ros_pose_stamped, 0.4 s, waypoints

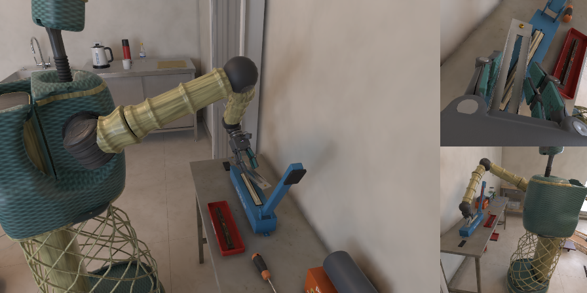R 702 -199 148, 1 -70 -72, -100 1 -2, 49. Base. Camera 15 -1159 884, 43 77 -47, 87 -49 0
pose: {position: {x: 0.7015, y: -0.1988, z: 0.1476}, orientation: {x: 0.651, y: -0.659, z: 0.271, w: 0.262}}
gripper: {position: 0.0491}
base: {forward: 0.0000, left: 0.0000, turn_left: 0.000}

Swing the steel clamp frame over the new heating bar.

pose: {position: {x: 0.6751, y: -0.2608, z: 0.1390}, orientation: {x: 0.549, y: -0.745, z: 0.231, w: 0.299}}
gripper: {position: 0.0395}
